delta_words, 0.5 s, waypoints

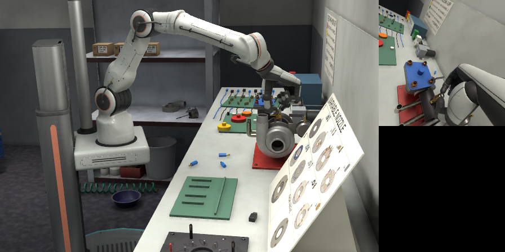R 309 457 1602, 5 100 4, 84 -6 53, 4, tips 24 47 155, 26 83 158, 9 61 105, -14 57 94, -30 56 84. Base. Camera 1450, -1 30 95, 100 3 0

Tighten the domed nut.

R right 0 tipaway 0 close 4t502517493i502484491m500500494r500500495l500500496
